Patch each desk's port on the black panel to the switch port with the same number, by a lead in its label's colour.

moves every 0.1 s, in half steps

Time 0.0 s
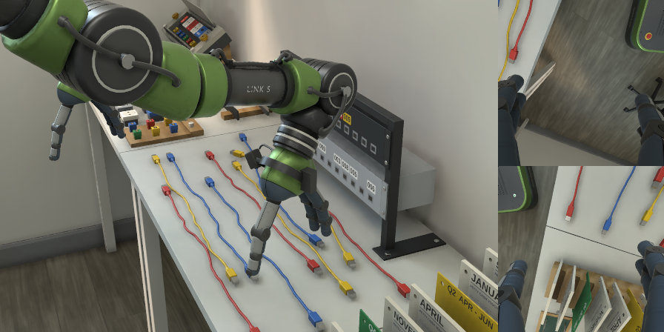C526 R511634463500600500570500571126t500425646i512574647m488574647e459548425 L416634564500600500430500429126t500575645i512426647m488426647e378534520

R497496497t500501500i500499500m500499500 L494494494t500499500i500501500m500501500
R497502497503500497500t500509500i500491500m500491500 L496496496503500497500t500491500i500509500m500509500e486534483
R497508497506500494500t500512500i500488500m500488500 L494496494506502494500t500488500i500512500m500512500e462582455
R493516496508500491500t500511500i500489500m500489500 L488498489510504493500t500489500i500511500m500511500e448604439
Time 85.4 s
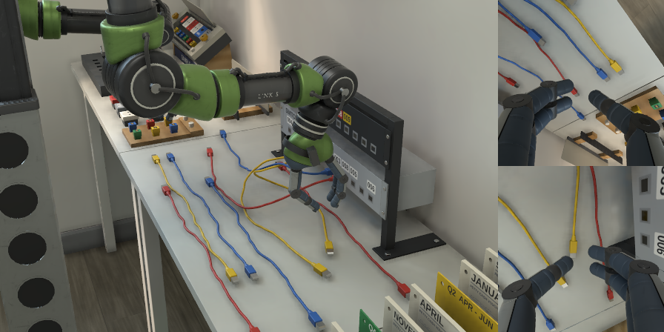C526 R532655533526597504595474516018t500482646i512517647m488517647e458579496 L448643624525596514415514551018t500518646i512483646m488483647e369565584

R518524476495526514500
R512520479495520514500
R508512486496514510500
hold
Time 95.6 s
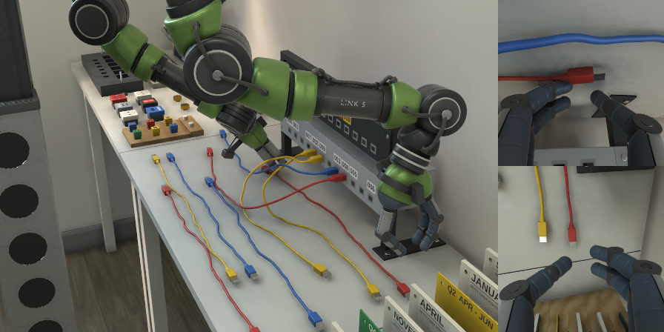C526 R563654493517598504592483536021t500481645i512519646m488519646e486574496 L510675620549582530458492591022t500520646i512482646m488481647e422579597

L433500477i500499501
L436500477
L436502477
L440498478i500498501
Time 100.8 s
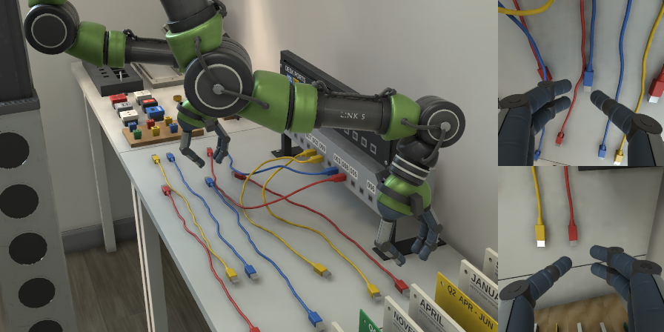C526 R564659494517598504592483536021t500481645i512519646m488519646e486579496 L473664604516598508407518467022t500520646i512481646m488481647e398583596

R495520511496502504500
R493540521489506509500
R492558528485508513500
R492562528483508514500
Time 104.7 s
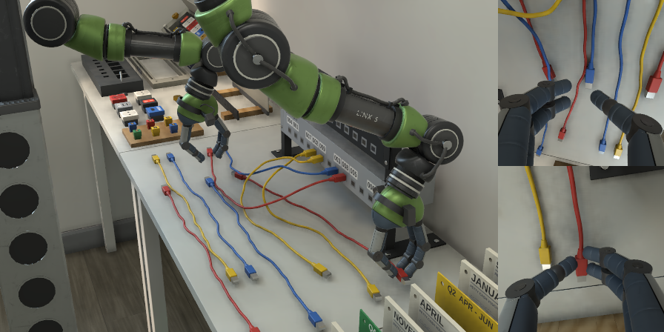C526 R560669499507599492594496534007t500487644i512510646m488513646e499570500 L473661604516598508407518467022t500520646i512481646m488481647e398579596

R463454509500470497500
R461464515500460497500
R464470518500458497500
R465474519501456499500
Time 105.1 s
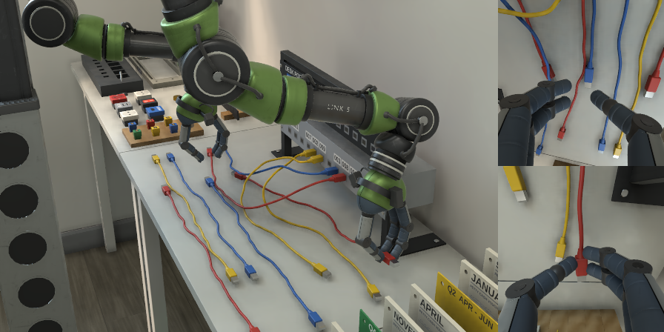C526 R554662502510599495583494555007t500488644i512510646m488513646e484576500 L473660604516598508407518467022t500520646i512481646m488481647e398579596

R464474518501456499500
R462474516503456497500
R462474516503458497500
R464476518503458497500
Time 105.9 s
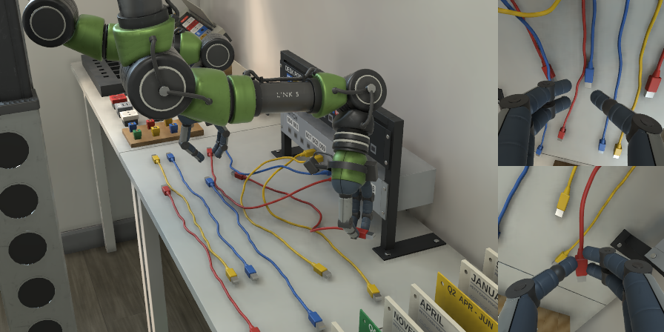C526 R543654509513599504542491590007t500488644i512510646m488513646e463580497 L473660604516598508407518467022t500520646i512481646m488481647e398579596

R478490532503458497500
R481494534503458497500
R484496537503458500500
R488500538503456500500
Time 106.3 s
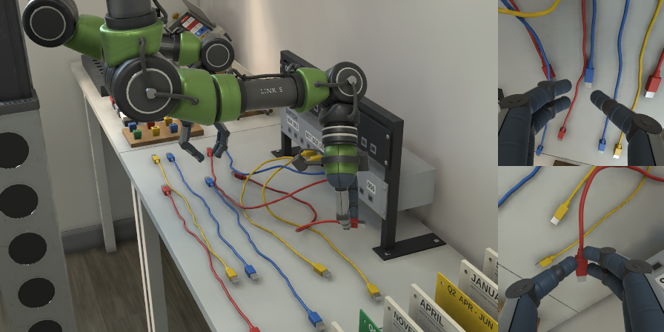C526 R539653516512599509517489598007t500488644i512510646m488513646e457581496 L473660604516598508407518467022t500520646i512481646m488481647e398579596

R491502541503456500500
R491504544504456499500
R491502544504458499500
R491502544504458499500
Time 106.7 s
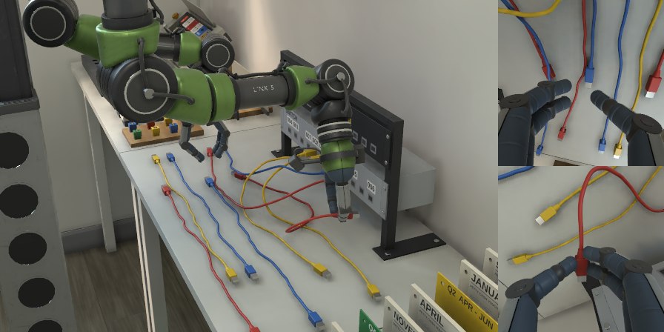C526 R538654524509599514490487599007t500488644i512510646m488513646e456581495 L473660605516598508407518467022t500520646i512481646m488481647e398579596

R492502543503458500500
R497504544503458500500
R502504544503460500500
R521504542503468500500
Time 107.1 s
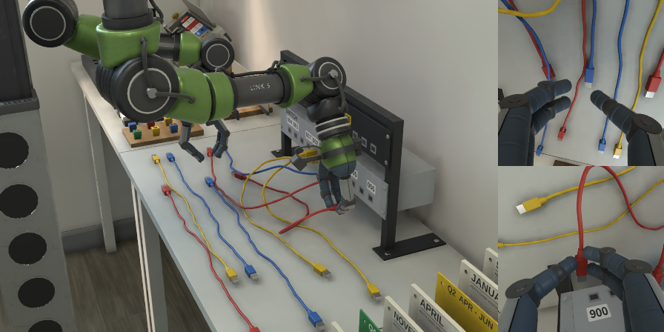C526 R538655532505598517465486593007t500488644i512510646m488513646e456581495 L473660604516598508407518467022t500520646i512481646m488481647e398579596

R535506536503478500500
R530504523
hold
hold
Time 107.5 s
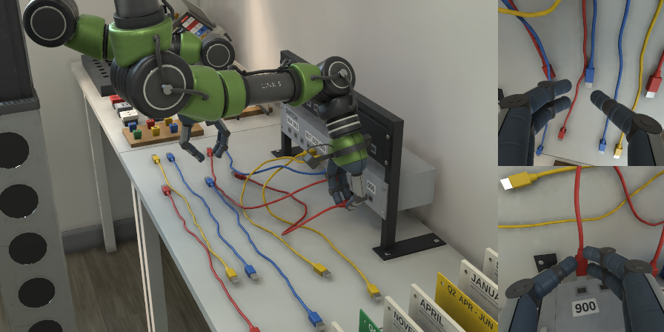C526 R543656536504598518459485590007t500488644i512510646m488513646e461581498 L473660605516598508407518467022t500520646i512481646m488481647e398579596

R499498499
hold
hold
hold
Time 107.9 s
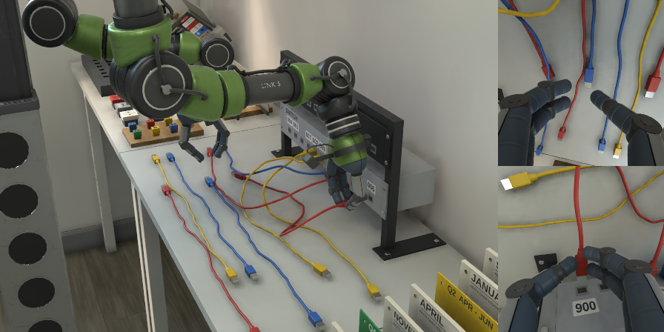C526 R543656536504598518459485590007t500488644i512510646m488513646e461581498 L473660604516598508407518467022t500520646i512481646m488481647e398579596

hold
hold
hold
hold
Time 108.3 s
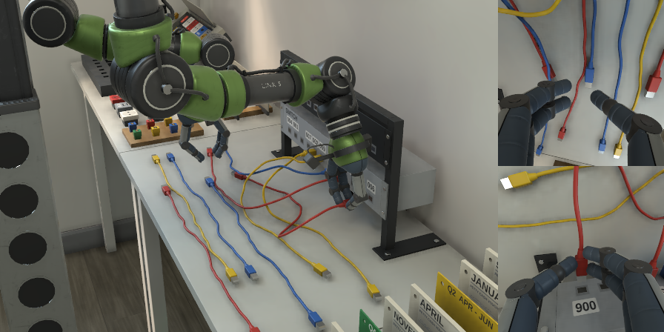C526 R543656536504598518459485590007t500488644i512510646m488513646e461581498 L473660605516598508407518467022t500520646i512481646m488481647e398579596

hold
hold
hold
hold
hold
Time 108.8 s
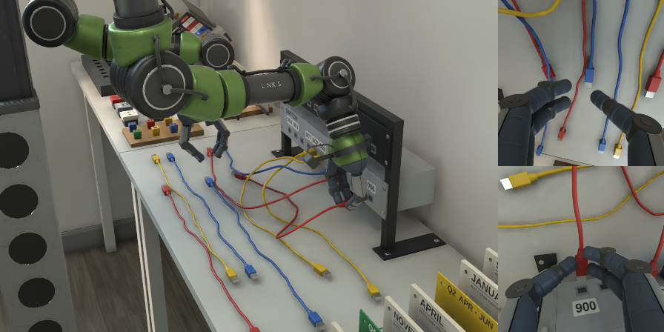C526 R543656536504598518459485590007t500488644i512510646m488513646e461581498 L473660605516598508407518467022t500520646i512481646m488481647e398579596

R509498503497496500500 L493516516502498507500t500498500i500501501m500502500
R519498507496494499500 L488532533503496514500t500495500i500504501m500505500
R524498509 L485548547503494520500t500495500i500504500m500505500
R521500510 L485552553503494520500t500495500i500506500m500506500
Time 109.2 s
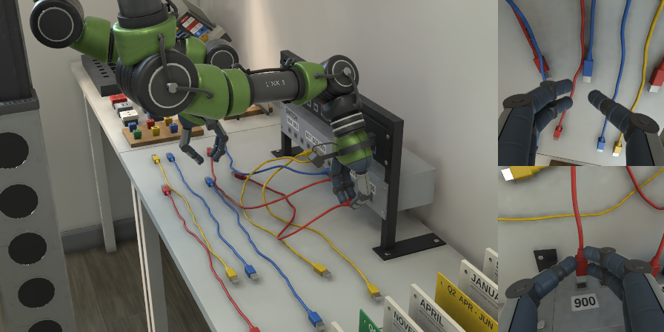C526 R545656537504599517457487589007t500488644i512510646m488513646e463580499 L471665609509599509407512466016t500516646i512483647m488484647e403580596

R519498507 L488550541503496517500t500495500i500506500m500506500
R517498505 L491546527503498511500t500495500i500505500m500506500
R517498505 L493536513t500495500i500506500m500506500
R519498507 L494528506t500495500i500506500m500506500
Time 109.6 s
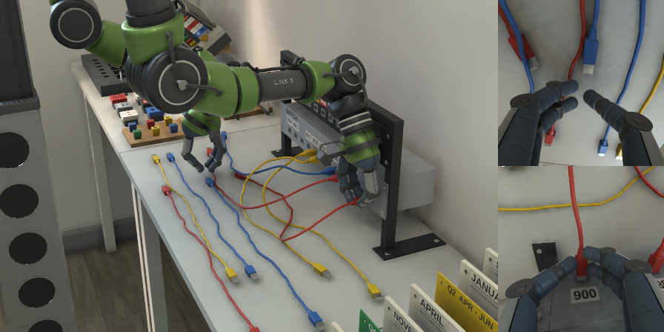C526 R549656538504599516457487589007t500488644i512510646m488513646e466580501 L470674615501599511407505464004t500511646i512489647m488490647e410581597

R520498508 L499516501t500495500i500506500m500506500
R524498509 Lt500499499i500502499m500502499
Lt500494498i500505498m500505498
Lt500488494i500510495m500510495
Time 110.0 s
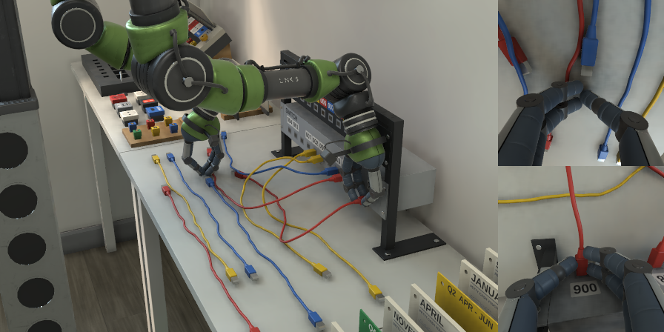C526 R550656539503599516457487589007t500488644i512511646m488513646e469579503 L469676615501599511407505464000t500507645i512494647m488495647e411581597

R514498505 Lt500482491i500514494m500514494
Lt500486493i500511495m500512495
R509498503 Lt500493497i500505498m500506497
R501498501 Lt500500501i500500501m500501499
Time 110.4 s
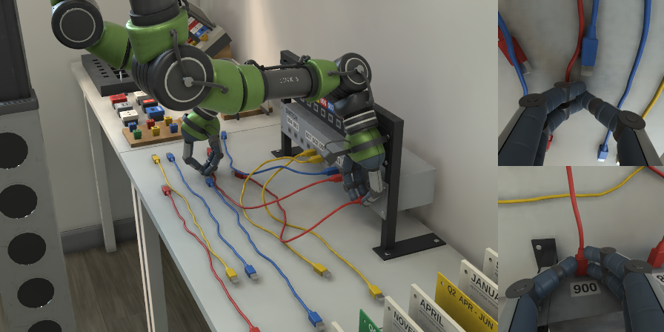C526 R550656539503599516457487589007t500488644i512511646m488513646e469580503 L469676615501599511407505464000t500503644i512497645m488497646e411581597

R497500500 Lt500501500i500499500m500499500
R491500497 Lm500501500
Lm500501500
Li500501500
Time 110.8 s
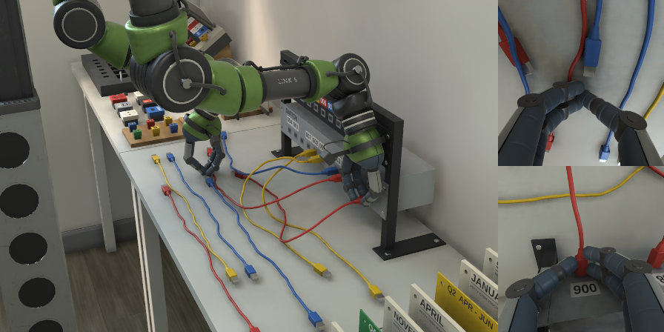C526 R550656539504599517456487589007t500488644i512511646m488513646e467580502 L470676616501599511407505464000t500505644i512496646m488496646e411581597

hold
Lm500502499
hold
Rt500516493
Rt500511496i500492497m500490496 Lt500503500i500497500m500497500
R496500499t500502500i500500499m500498499 Lt500510501i500490500m500490500
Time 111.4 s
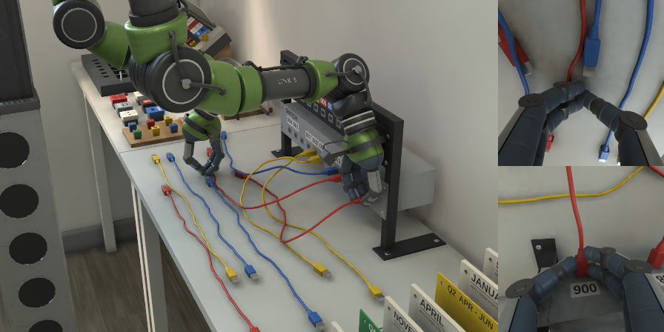C526 R550656539504599517456487589007t500488644i512511646m488513646e467580502 L470676616501599511407505464000t500505644i512496646m488496646e411581597

Rt500495501i500506501m500503500 L497500497t500514502i500486501m500485501
R496496499t500494501i500507501m500504500 Lt500512501i500488501
R487478496t500494501i500506501m500504500 L497500497
R477458492500504500500t500497501i500503501m500502500 L497500497t500505500i500496500
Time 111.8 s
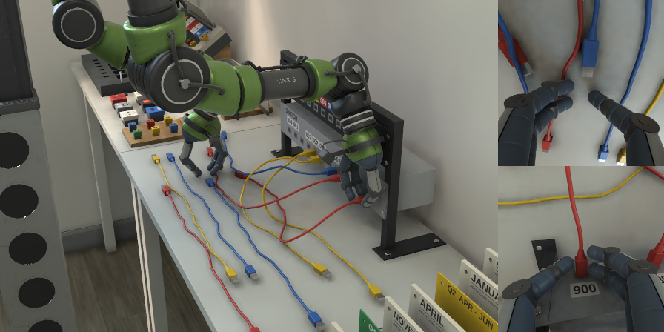C526 R549655538504599516457487589017t500482645i512516646m488516647e467580501 L470676615501599511407505464018t500518645i512483647m488483647e411581597

R462458485500516500500 Lt500504501
R450470480500530500500t500501500 L496498496
R443484476500540503500i500499500
R443490476500544503500 L496500496t500502500
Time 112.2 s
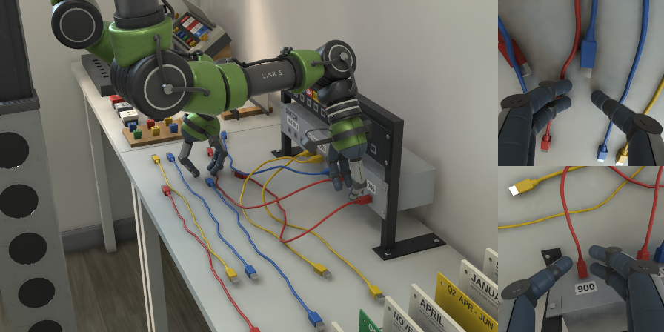C526 R542649535506599516471487595019t500481646i512518647m488517647e460581498 L469676615501599511407505464022t500521646i512481647m488481647e410581597

R443494476501544504500 Lt500502500
R443498476501542504500 L499500496
R443502476500542503500 L500500492t500501500
R444506477500542503500 L503500483
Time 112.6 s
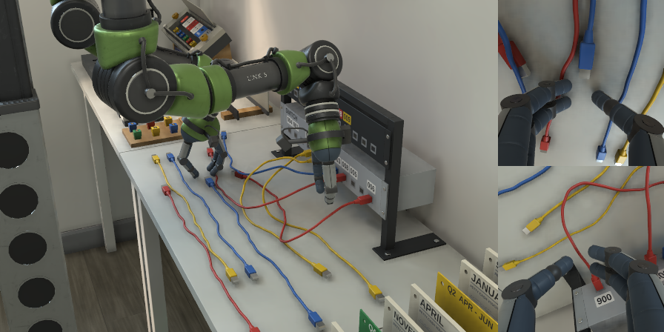C526 R532648531509599514497486599018t500482645i512517647m488517647e454581494 L469676614501599511407505464023t500522645i512481647m488481647e410581597

R446510476500542503500 L508500472
R449510475503540503500 L513500463
R447512474503540503500 L516500457t500499500
R447512474504540501500 L516500457499500501500
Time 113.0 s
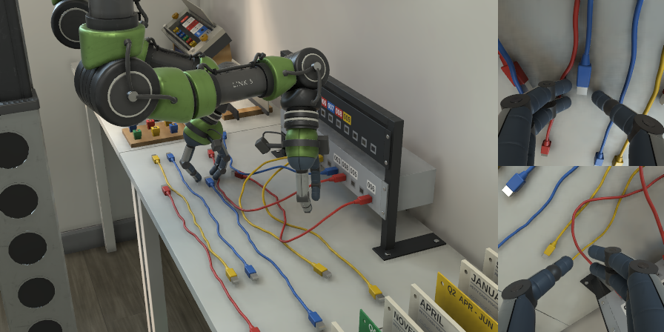C526 R522650526511599513523485596018t500482645i512517647m488517647e448580490 L471676608501599511407505464023t500521645i512481647m488481647e411581597

R446512476503540500500 L512502462
R446512476503540500500 L509502467
R447512477503540500500 L505502477
R447512474504540501500
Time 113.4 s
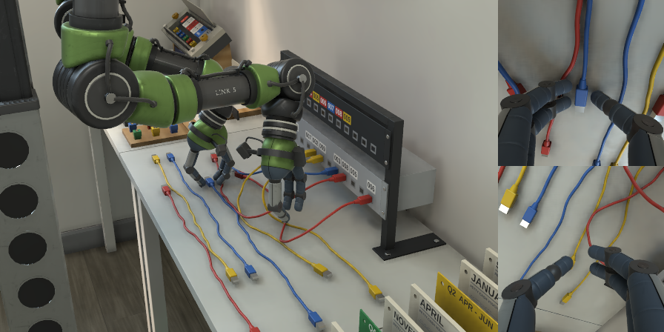C526 R513652522514598511546483587018t500482645i512517647m488517647e441579486 L474676602500599511407504464022t500520645i512481646m488481647e413581598

R447512474504540501500 L500502497t500500501
R449512475503540503500
R447512477501540501500
R447512477501540501500
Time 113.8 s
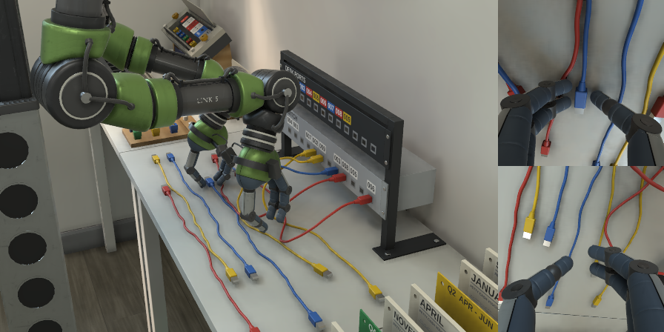C526 R504655517516598509567482572018t500482645i512517647m488517647e434577482 L474676602500599510407504464022t500520646i512481646m488481647e414581598

R450512477501540501500
R450512477503540503500
R449512475503540503500
R450512477503540503500
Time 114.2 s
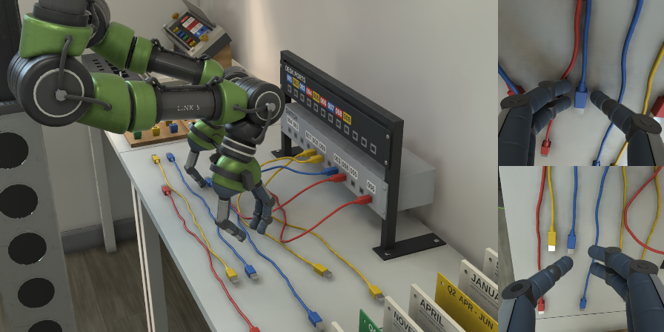C526 R495657513517598507583482553018t500482645i512517647m488517647e427575480 L474676602500599510407503464022t500520646i512481646m488481647e414581598

R456512480501534501500
R463510484503528500500 Lt500501500
R477506489501518499500
hold
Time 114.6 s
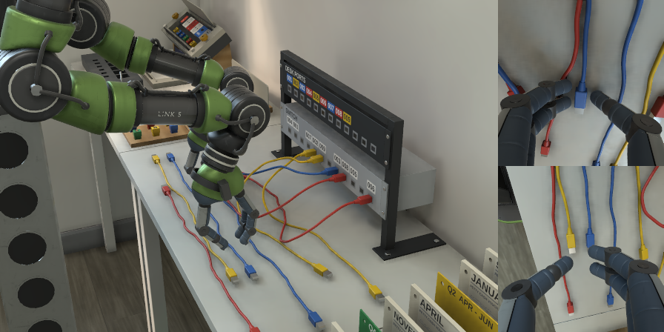C526 R488659510517598505591482537018t500482645i512517647m488517647e421572478 L474676602500599510407503464022t500520646i512481646m488481647e414581598

Li500499501
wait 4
R500500500
hold
hold
L499502501t500495500i500505500m500506500
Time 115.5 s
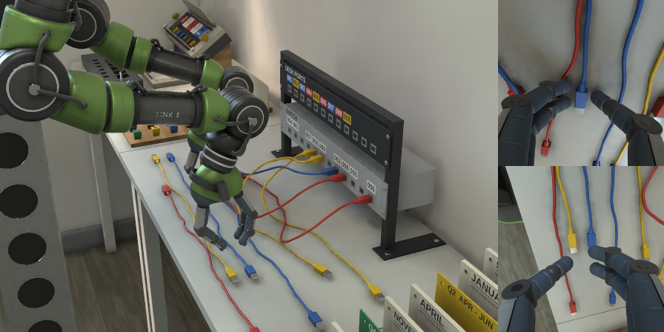C526 R488659510518598504592482535018t500482645i512517647m488517647e421572478 L474676602500599510407504464022t500520646i512481647m488482647e414581598

hold
Lt500495500i500506500m500506500
Lt500495500i500506500m500506500
Lt500499500i500507499m500504499
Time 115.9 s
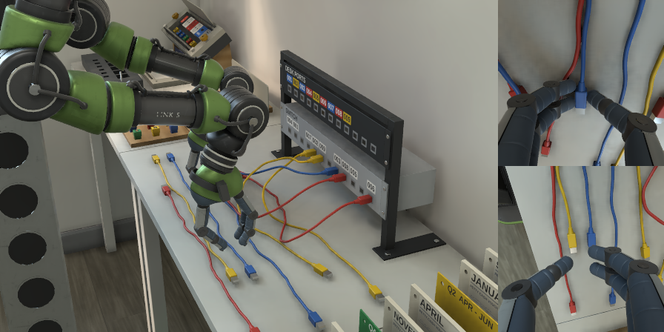C526 R488659510518598504592482535018t500482645i512517647m488517647e421572478 L474676602500599510407504464011t500515646i512486647m488487648e414581598

Li500506499m500501499
Li500503500m500501499
Lt500492497i500506498m500508497
Lt500485494i500511495m500514495
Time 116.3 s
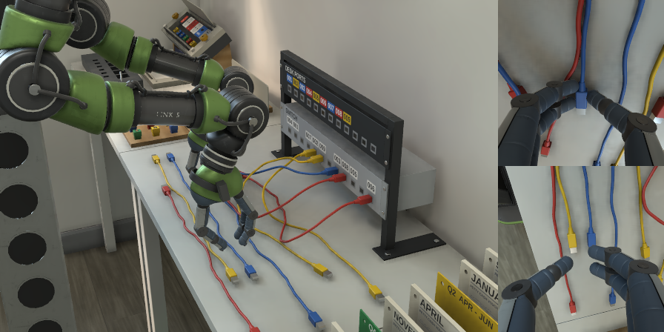C526 R488659510518598504592482535018t500482645i512517647m488517647e421572478 L474676602500599510407504464009t500515645i512489647m488488647e414581598

L497498500501500499500t500480490i500515493m500517493
L499478501501500493500t500481491
L499456501503504489500m500517493
L503446503503516486500
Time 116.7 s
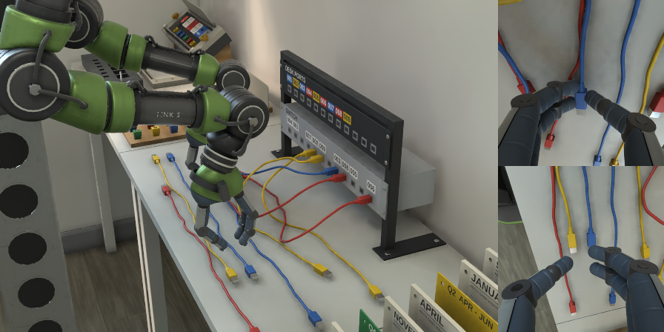C526 R488659510518598504592482535018t500482645i512517647m488517647e421572478 L474673602504599511407507465007t500513644i512489646m488488647e410581598

L507450504503528486500
L513458504503538489500
L514464505504540490500
L514466505504542493500
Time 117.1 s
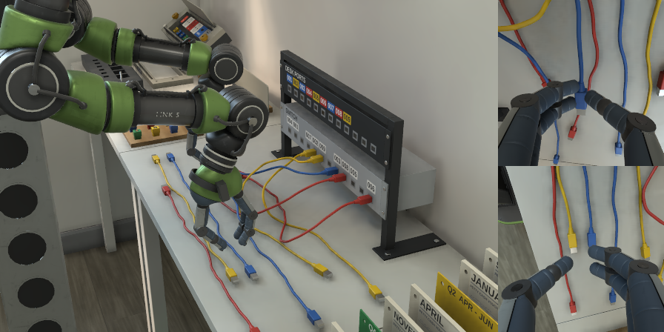C526 R488659510518598504592482535018t500482645i512517647m488517647e421572478 L476665603513598511402515485007t500513644i512489646m488488647e404580598

L514466505504542493500
L514466505503542494500
L514468505504542496500
L516472507506542497500
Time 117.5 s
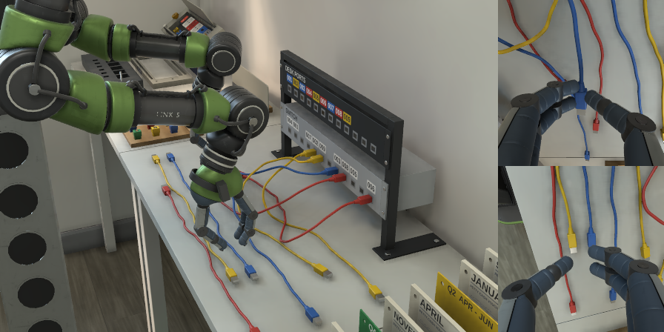C526 R488659510518598504592482535018t500482645i512517647m488517647e421572478 L479658604520598508403519514007t500513644i512489646m488488647e402580598

L519476507506542497500
L523478508504542499500
L524482509503542500500
L528486511504542501500
